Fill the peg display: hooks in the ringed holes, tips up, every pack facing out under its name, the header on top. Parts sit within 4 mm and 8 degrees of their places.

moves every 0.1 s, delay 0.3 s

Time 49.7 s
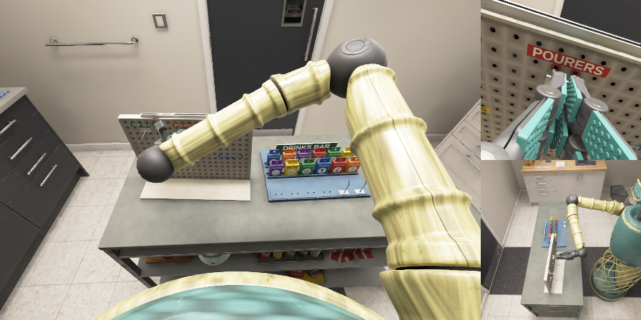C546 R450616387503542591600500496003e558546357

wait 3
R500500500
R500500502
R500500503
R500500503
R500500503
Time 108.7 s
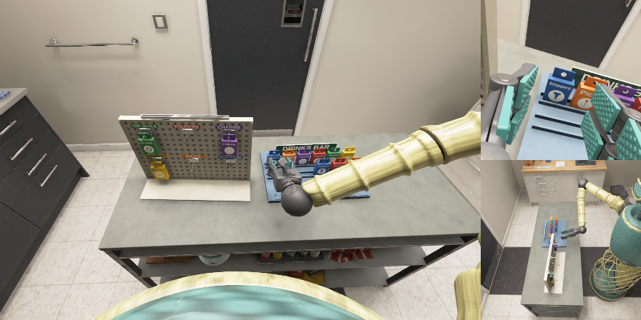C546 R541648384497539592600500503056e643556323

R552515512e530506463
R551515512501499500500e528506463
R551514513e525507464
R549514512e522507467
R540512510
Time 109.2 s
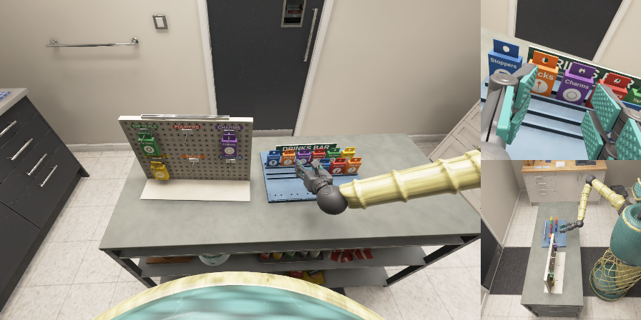C546 R570657390496538592600500504056e661559302

R528508507500500500500
R515504504
hold
R499499500500500500500
hold
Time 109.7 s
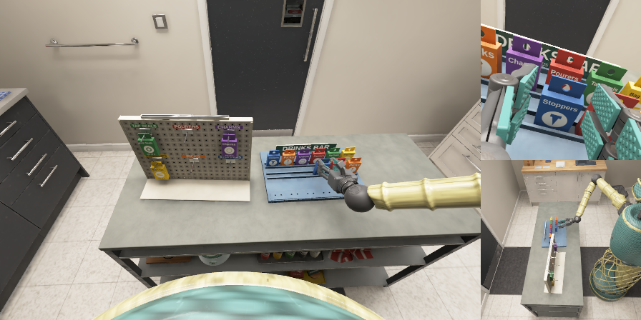C546 R591663395495537593600500505056e668561290

R499500502
R499500512
R498500523500500500497
R496500527
R497499524
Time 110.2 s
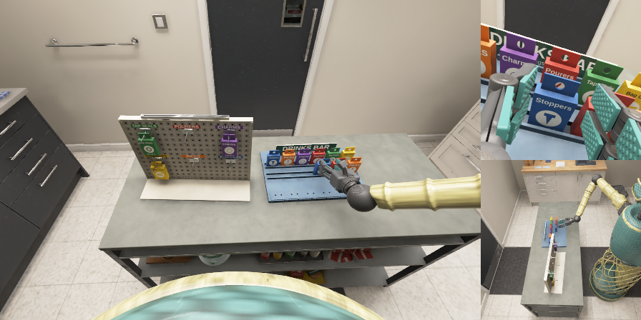C546 R592663396495537593600500505056e668561290

R498498513
hold
hold
R500500500500500499488
hold
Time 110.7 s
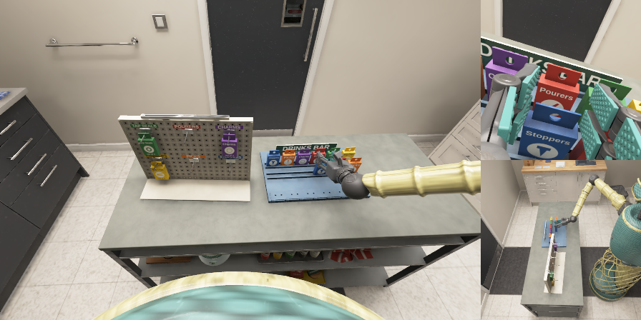C546 R591663407495537593600500505053e663559298

R499499500500500500500
hold
hold
hold
R498485499e504493493
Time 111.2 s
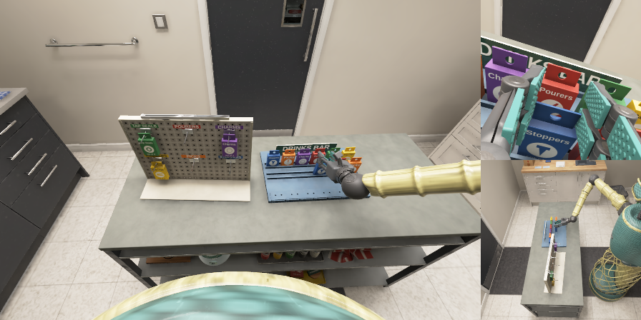C546 R591663407495537593600500505043e663559298

R493473497e504487491
R476477491e496486504
R459489485499501500500e486491520
R450497484499502500500e478497531
R449501483499502500500e474501535
R450501481e472504535
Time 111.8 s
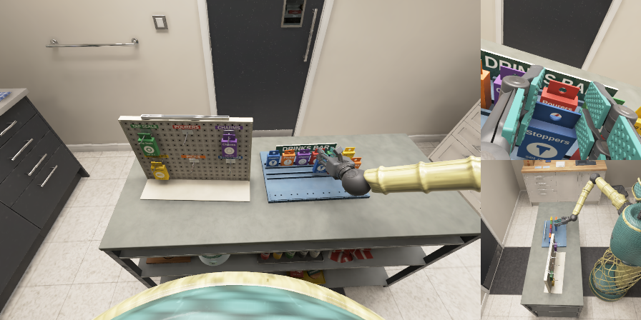C546 R587656405495537593600500506043e663556298

R450500481499501500500e471503535
R450501481499502500500e467504537
R449501482499502500500e464508537
R449501483e461509536
R449500482499501500500e459510535
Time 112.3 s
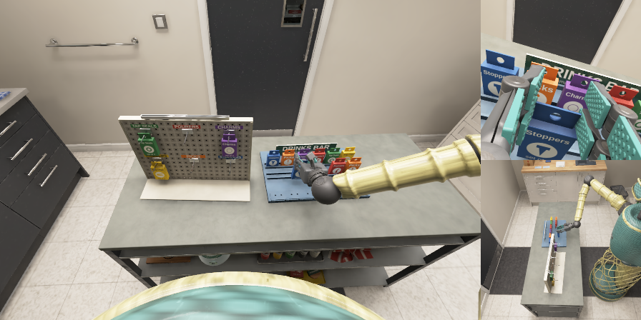C546 R557655395498540592600500502043e646556320

R450500482499502500500e457511534
R449500483499502500500e455511533
R449500483e455513530
R450500483e453515527
R450499483500501500500e451513526
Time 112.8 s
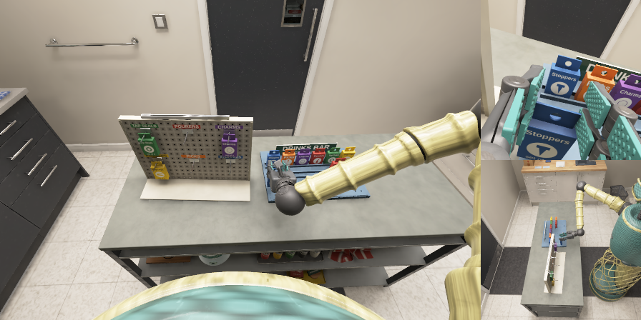C546 R529655385501541591600500499043e623561339

R450499484e449514523
R448497486e449514520
R451496489499501500500e453514516
R466496501
R482498513
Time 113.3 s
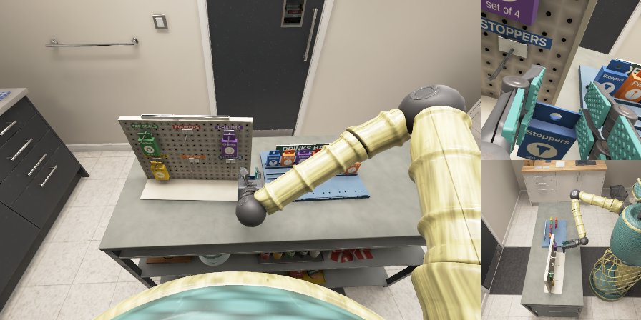C546 R502655376503542591600500497043e596569353

R494499511
R499499504
hold
hold
R499501506
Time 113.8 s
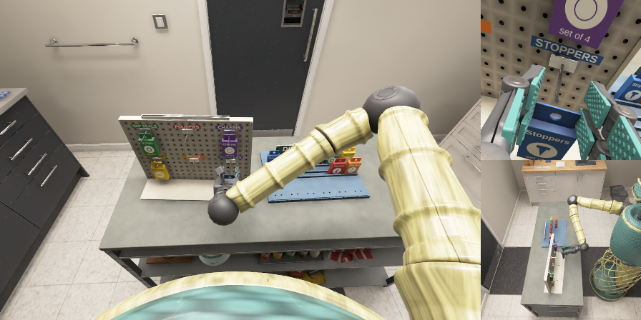C546 R489654378504543590600500496043e587570355

R499502511
R499502513
R500503512
R500504511501499500500
R500504512e502504499
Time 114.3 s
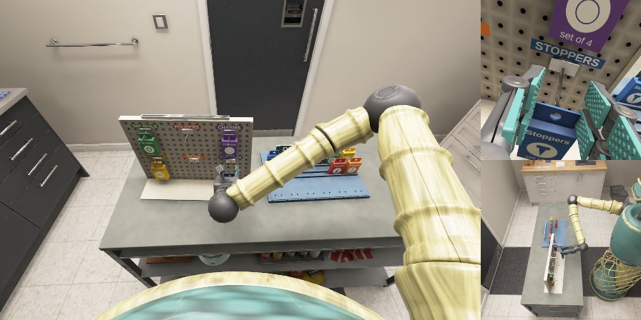C546 R488654381503543590600500496043e588570355

R501503514502500500500
R501501515503500500500
R500499515504500499500
R499500514504500499500
R499500511504500500500
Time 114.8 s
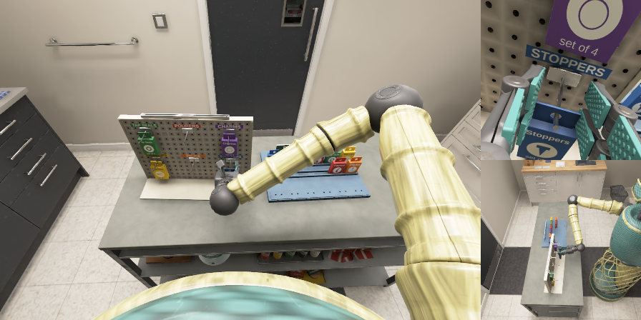C546 R489655387503541591600500497043e588569355

R500500508
R501501504501500500500
R501501502501500500513
R500501500
hold
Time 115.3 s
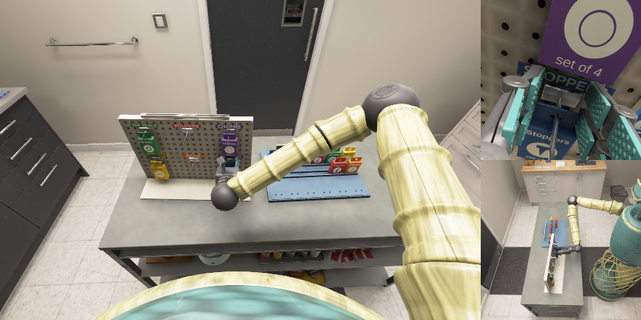C546 R489655395503535594600500497043e587569356

hold
hold
hold
R499494486498500500500e504500499
R499487471497500500500e503496499
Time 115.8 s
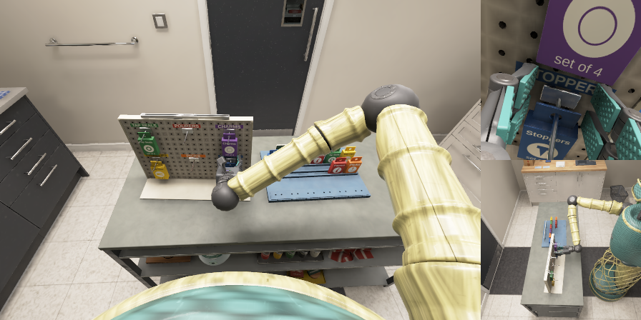C546 R489656395503534594600500497056e586569356

R500481459496500500500e503492499
R503479457495500500500e506491498
R521489472496500500500e521492493
R540498493e540491487
R551504506500499500500e549488482
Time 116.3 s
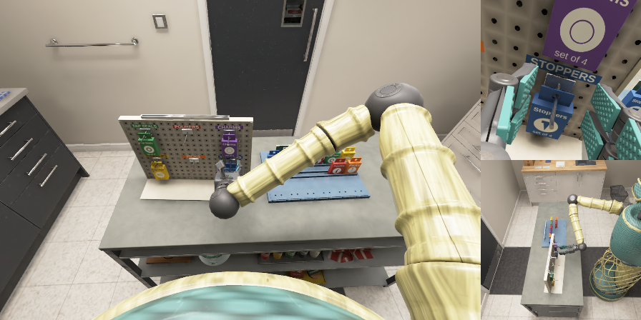C546 R489650379503540591600500497056e589568355

R553506510e552491478
R552506511500499500500
R552508511500499500500
R552507511501499500500e548493471
R553507511501499500500e547496468
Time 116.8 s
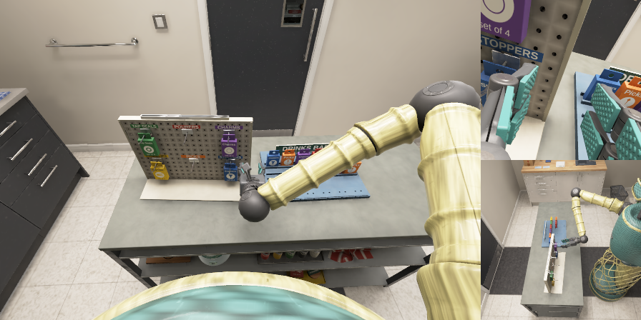C546 R515651380501541591600500499056e614562345

R553507510e546494466
R552506510500499500500e545494463
R551506510501499500500e543496462
R552507510501499500500e538498462
R552507510e537496461
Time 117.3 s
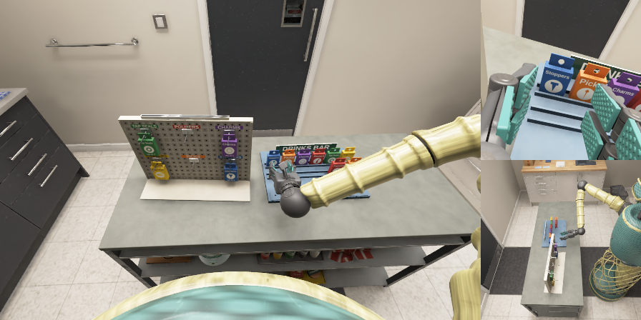C546 R544655386499540592600500501056e639559326

R552506509500499500500e535497459
R552506509e533500458
R552506509501499500500
R552506508
R552506508501499500500
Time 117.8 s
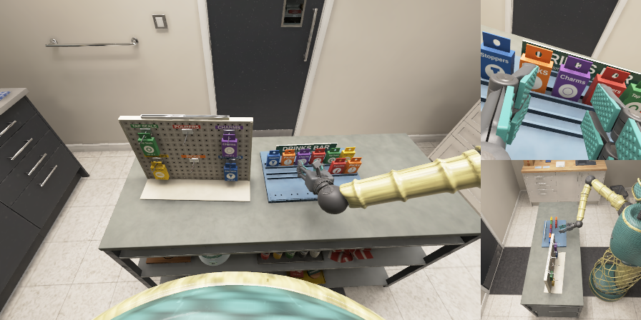C546 R570658391497539592600500503056e656558309

R552505508e523505460
R550505507500499500500e519508463
R541504506e515508469
R528503504e509506480
R514501502e505502489
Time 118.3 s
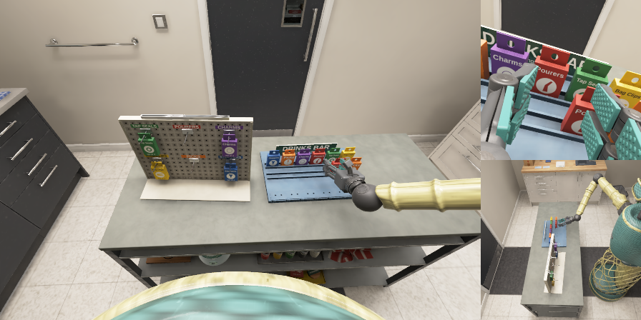C546 R601662396495538593600500505056e671561283

Re502500496
hold
hold
hold
hold
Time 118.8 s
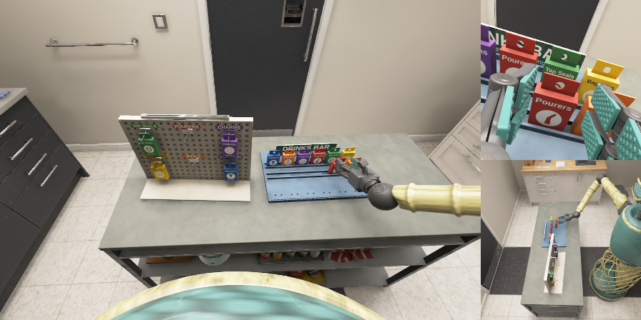C546 R609663397495538592600500505056e674562277

hold
R498499501
hold
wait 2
R499500511501499499500
R499500522501499499497
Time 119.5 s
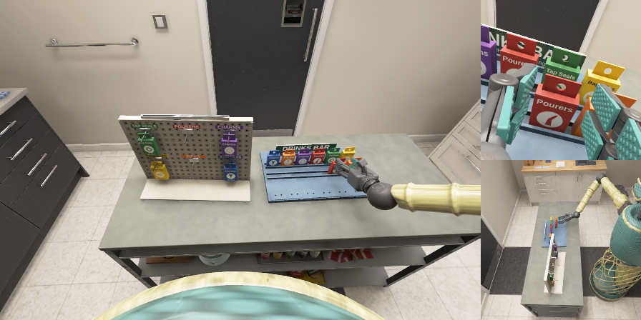C546 R609663397495538592600500505056e674562277

R498500526
R498499523
R499499512
R499499503
hold
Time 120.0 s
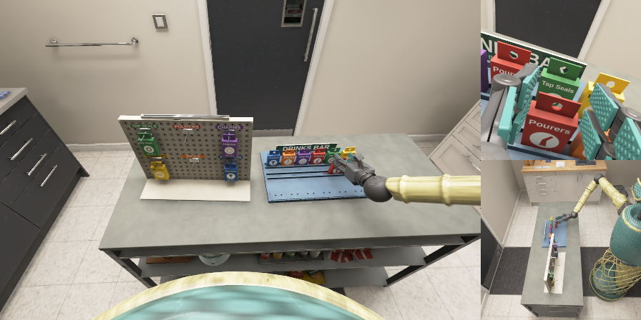C546 R609663407495537593600500506053e670560286

R499499500500500500488
hold
hold
hold
hold
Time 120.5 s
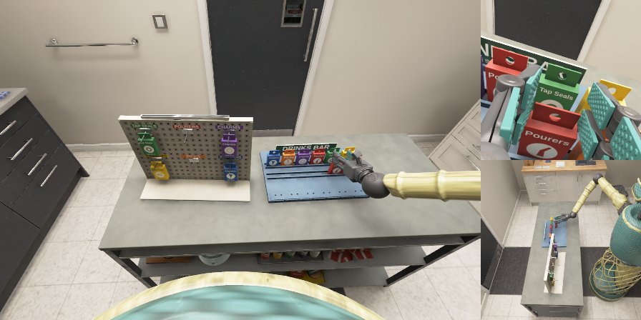C546 R609663408495537593600500506043e669560287

hold
hold
hold
R500499499
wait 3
R498485499
R493471498
R476471492
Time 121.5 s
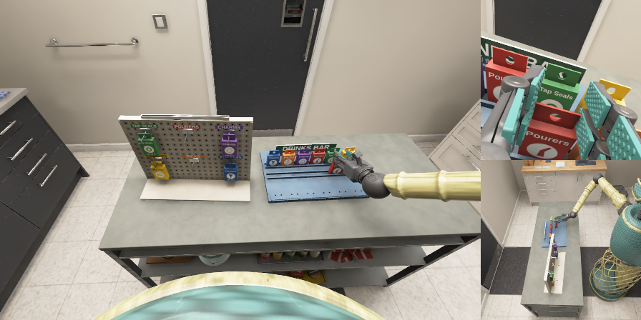C546 R609663408495537593600500506043e670560286

R459480487499501500500e492487512
R449486485e486488523
R448490485e483488528
R449491484500501500500e480491531
R449491483e477493533
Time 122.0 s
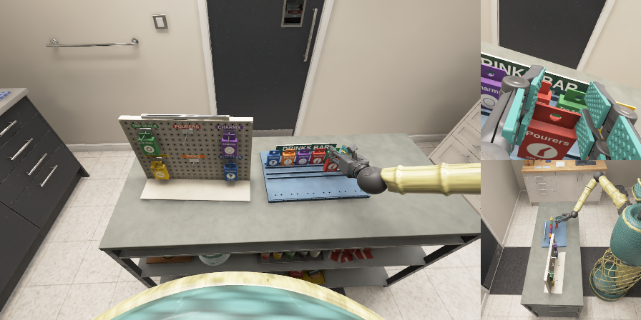C546 R594651403495538592600500505043e667552289

R447490484499501500500e474493535
R447490485e473494535
R448491484e471495535
R449490484500501500500e467495537
R448490485e464496538
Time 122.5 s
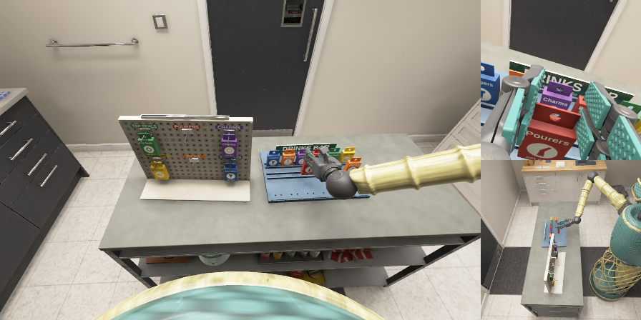C546 R566646394497539592600500503043e655548307

R448490485499501500500e461497537
R448491484e458498536
R448490484e457499534
R449490485500501500500e455501533
R449489485e451499532
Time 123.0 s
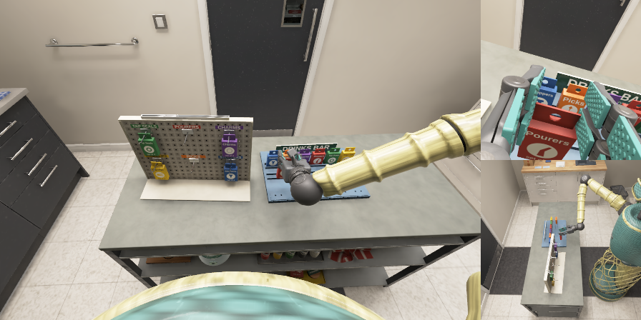C546 R537641386499540592600500502043e635546328

R449489485499501500500e450500529
R448490485e450501527
R449490486e449503523
R449488487500501500500e447502521
R448487488e448502519
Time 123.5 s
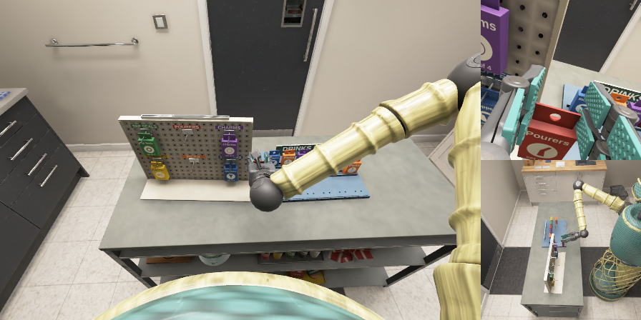C546 R512636378500541591600500500043e614546342

R447485490499501500500e449501516
R448486492e449501512
R448484494e449499509
R449482497500500500500e454497507
R450480500e456496504
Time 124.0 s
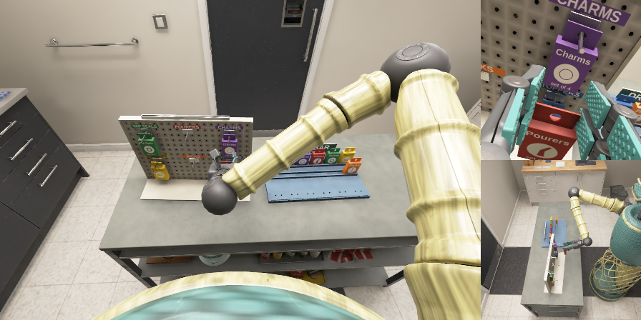C546 R484629372502542591600500498043e586547353

R451479505500501500500e459495502
R456479510e465494500
R470485516
R485492519
R496497514
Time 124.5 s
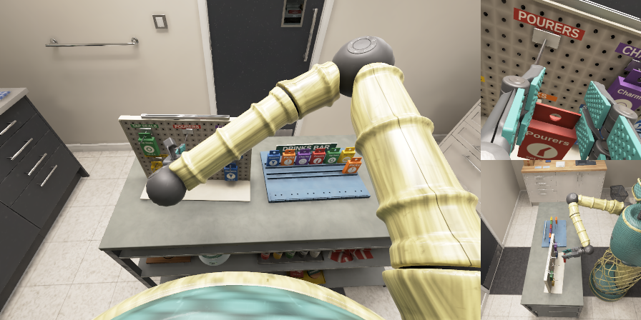C546 R454617374504543590600499496043e557544357

hold
hold
hold
hold
hold
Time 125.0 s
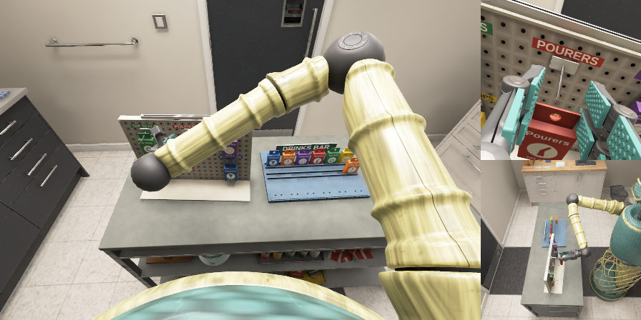C546 R450615379503543590600500497043e555543357

R501501500
hold
hold
hold
R501500506
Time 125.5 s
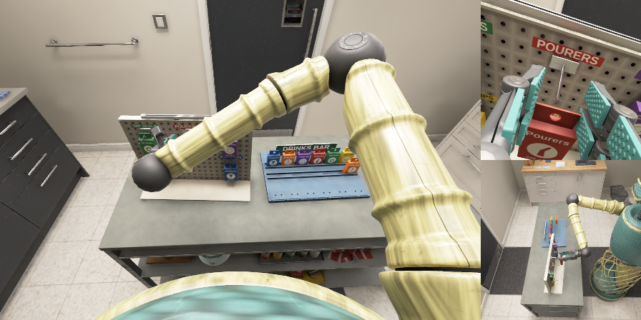C546 R450616379503543590600500497043e555543357

R500501512499501501500
R500502513
R500502512500500500500
R501503511e504505501
R500504512501500500500
R500503514502500500500
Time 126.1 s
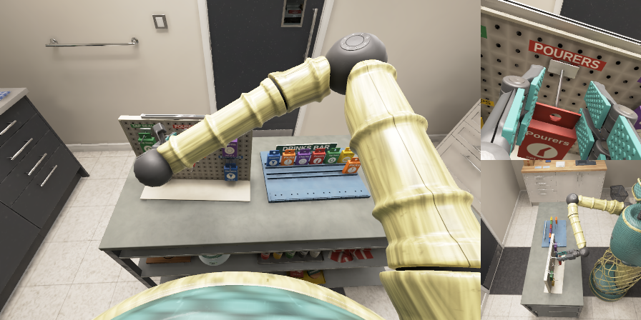C546 R451616384504543590600501496043e556544357

R500501515503500500500
R500499515504500500500
R500499514505499500500
R501500511
R501500508502500500500
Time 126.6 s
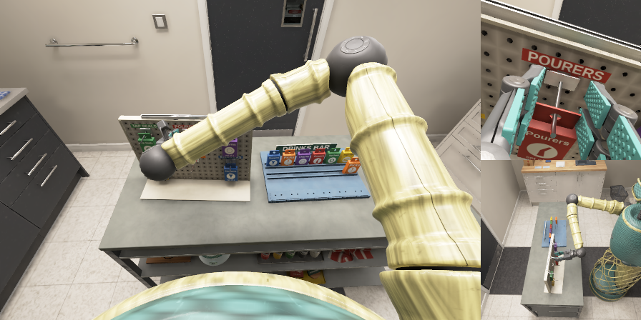C546 R451618390504541591600500496043e557545357

R500501504
R499502501501500500513
R500501501
hold
hold
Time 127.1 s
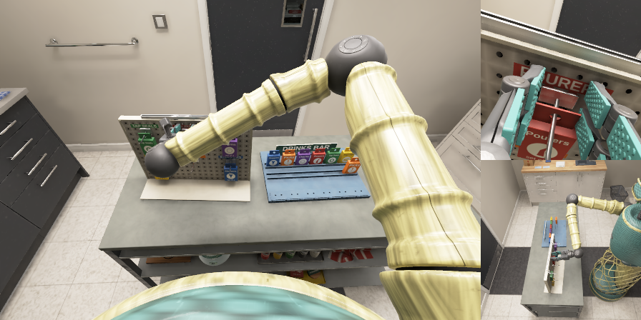C546 R451618396503536593600500496043e556545357

hold
hold
hold
hold
R499499499
hold
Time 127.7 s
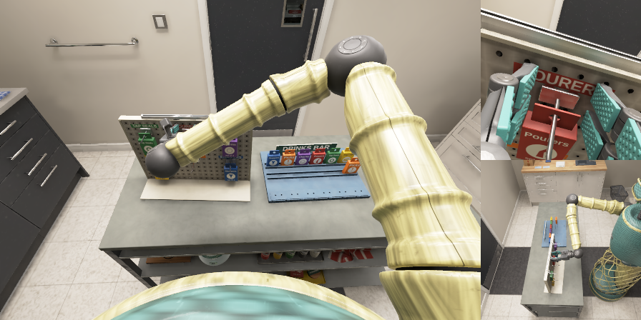C546 R451618396503535593600501496056e556545357

hold
hold
R500493485499500500500e502500500
R499486470497500500500
R500482458496500500500
R503482454495500500500
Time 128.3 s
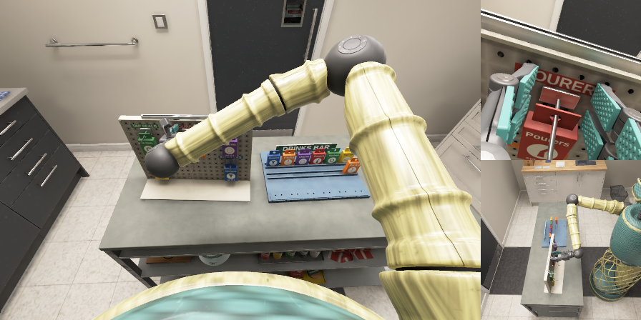C546 R451617394503536593600501496056e557545357

R519496463e513497499
R537512476e526505500
R548522487499500500500e536508499
R551524493e542508498
R550523496500499499500e544508496
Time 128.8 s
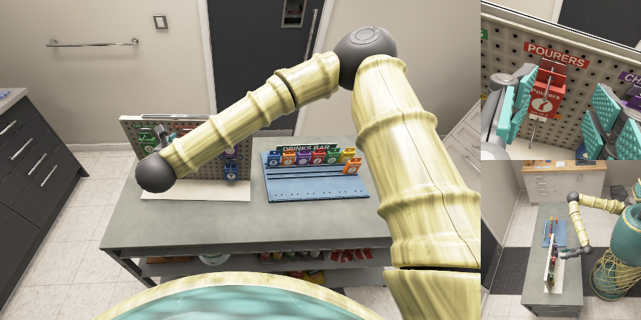C546 R457612375503541591600500497056e559541356

R550522498e543507493
R551521500500500500500e546506491
R553520501e548505488
R552519502500500500500e549504486
R552518504e550504483
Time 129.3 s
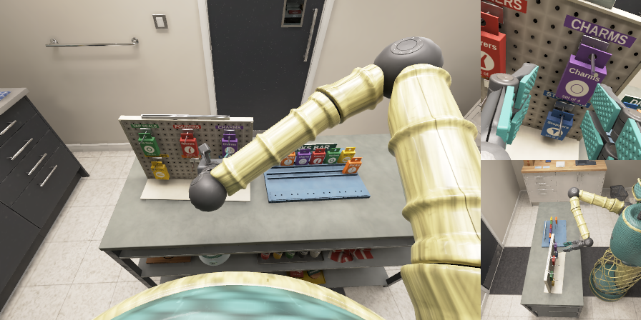C546 R484625372501541591600500499056e581544354

R552517505500500500500e551504479
R553517506e552503476
R552516506500499500500e550501473
R552515507e549500470
R552515508e549503467
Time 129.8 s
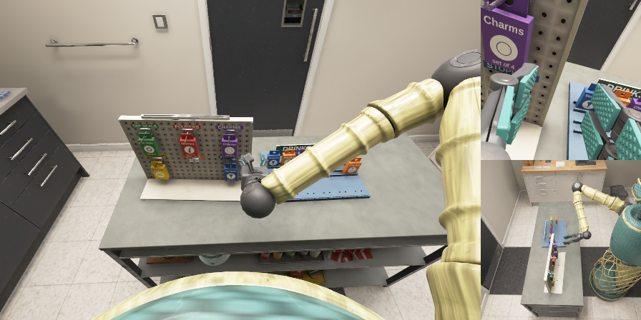C546 R512635374501541591600500499056e609547345

R552514509501499500500e548503464
R552514509e546503462
R553514509e546503459
R552513510500499500500e541503458
R551513510e539504457
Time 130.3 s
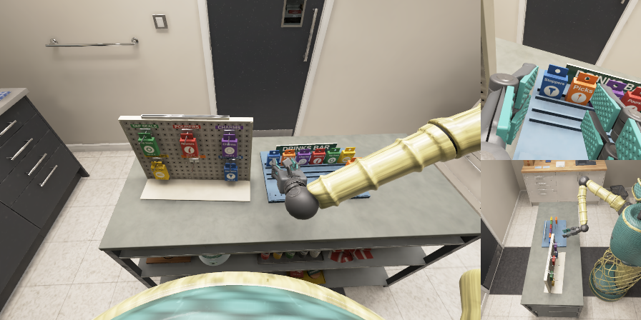C546 R544644378499540592600500501056e641548323

R552512511e535506457
R552512512501499500500e532506457
R552512512e529507458
R552512512e525509460
R552511512e522508462
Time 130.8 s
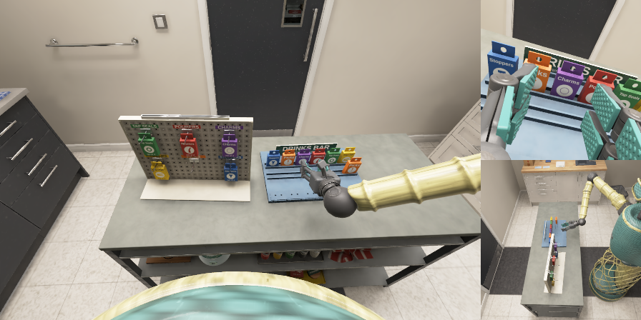C546 R570651384498539592600500502056e658551304

R552511513500499500500e520510462
R552511513
R552511513
R551511513501499499500
R549510514
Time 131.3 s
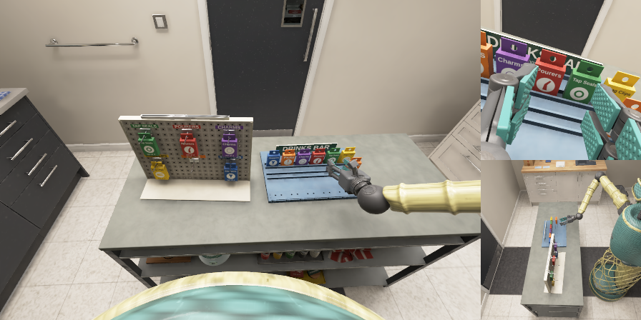C546 R599657390496538592600501504056e671555282

R541508511e508510481
R529505507e505509487
R514502503
R503500501500500500500
hold
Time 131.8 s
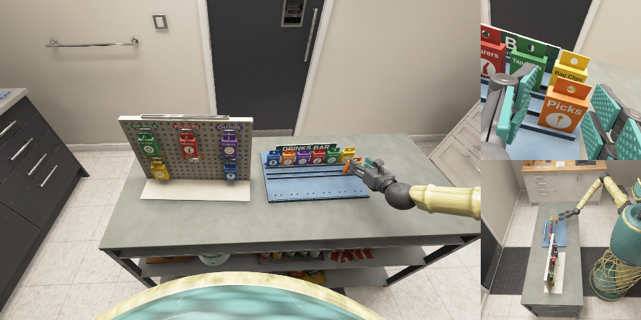C546 R626663397495537593600500505056e677562267

R499499500
hold
hold
hold
R498499501
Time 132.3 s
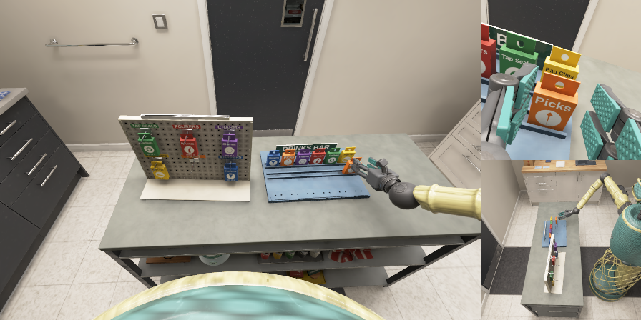C546 R627663397495537593600500506056e677562267

hold
hold
hold
R498499511
R498499522500500500497
R497499526
